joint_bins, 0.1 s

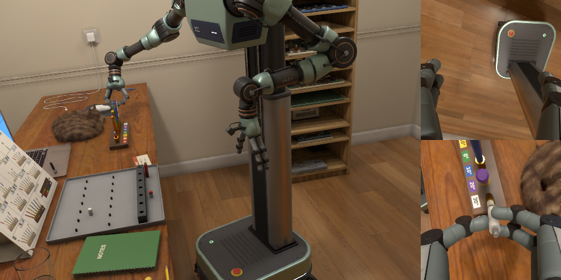R joints -8 61 57 102 -75 -15, 363 -584 853, 22 47 -85, 89 -45 -2, 0, tips 0 -10 129, 12 8 131, -12 5 130. L joints -57 14 141 8 -83 101, 130 259 841, 0 0 -100, 0 -100 0, 126, tips 0 75 145, 12 -74 147, -12 -74 147. Torso joints 788. Base. Camera 728 1272 1429, -38 -83 -40, -89 45 -9

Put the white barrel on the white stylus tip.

129 126 128 126 128 128 1 128 128 128 128 128 128 128 127 128 128 128 128 128 128 128 255 128 128 128 128 128 128 128 128 128 128 128 128 128
